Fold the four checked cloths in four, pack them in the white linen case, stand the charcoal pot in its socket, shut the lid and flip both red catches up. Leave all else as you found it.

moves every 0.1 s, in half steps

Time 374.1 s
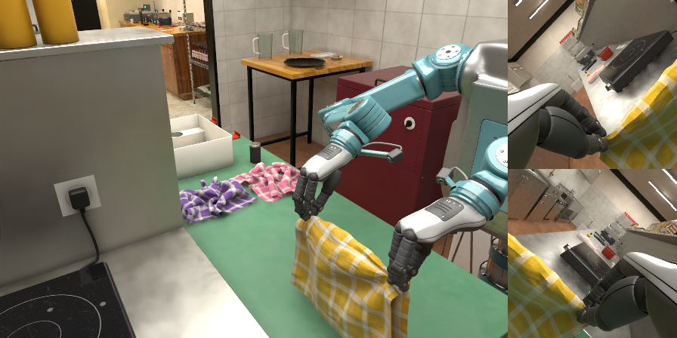C526 R525600407473594480424466445000t514536625i518551625m505549627e556585500 L552599361470594485584534542000t516462626i522449626m504452624e648571337

hold
hold
hold
hold
hold
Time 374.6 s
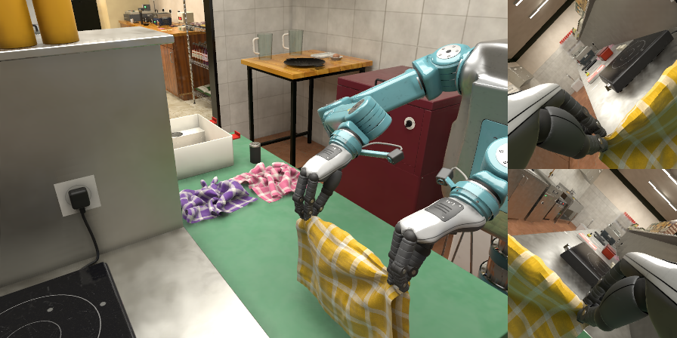C526 R525600407473594480424466445000t514536625i518551625m505549627e555584501 L552599361470594485584534542000t516462626i522449626m504452624e648571337

hold
hold
hold
hold
hold
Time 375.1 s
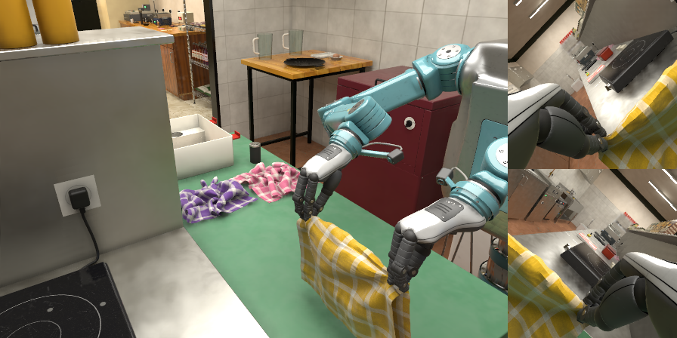C526 R525600407473594480424466445000t514536625i518551625m505549627e555584501 L552599361470594485584534542000t516462626i522449626m504452624e648571337

hold
hold
hold
hold
hold
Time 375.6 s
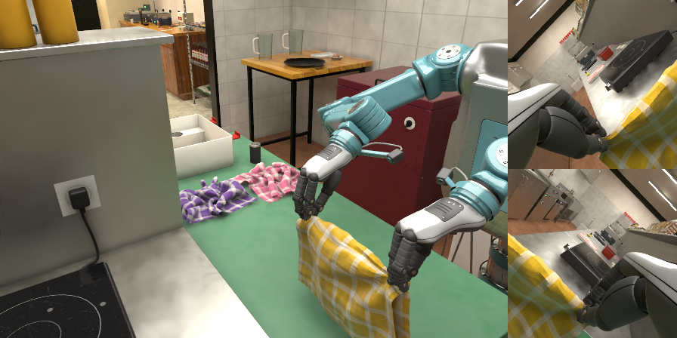C526 R525600407473594480424466445000t514536625i518551625m505549627e555584501 L552599361470594485584534542000t516462626i522449626m504452624e648571337

hold
hold
hold
hold
hold
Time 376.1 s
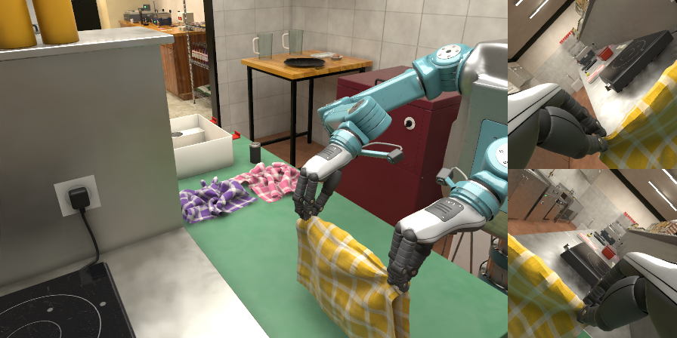C526 R525600407473594480424466445000t514536625i518551625m505549627e555584501 L552599361470594485584534542000t516462626i522449626m504452624e648571337

hold
hold
hold
hold
hold
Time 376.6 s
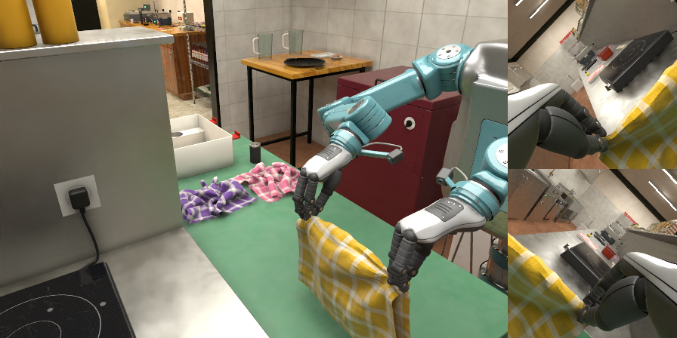C526 R525600407473594480424466445000t514536625i518551625m505549627e555584501 L552599361470594485584534542000t516462626i522449626m504452624e648571337

hold
hold
hold
R515510509 L515512509
R530520515 L529522521
R536526520 L536526523
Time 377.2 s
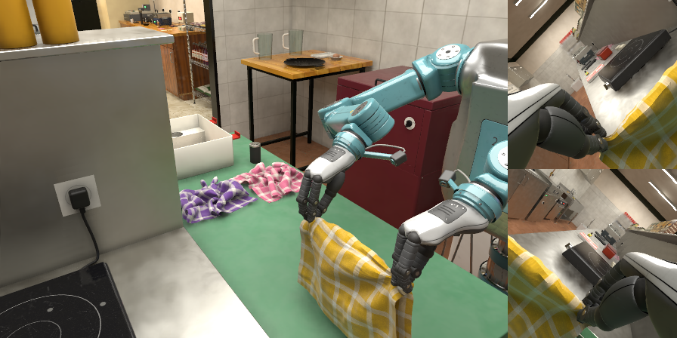C526 R528602409473594480424466445000t514536625i518551626m505549627e556586502 L555602363470594485584534542000t516462626i522449626m504452624e649573336

R536526520502500499500 L536526523e515510493
R535526521503500498500 L535528521500500497500
R535528521502500496500 L535530521502500496500
R535528521502500496500 L535530521502500496500
R535530521 L535530521502500496500
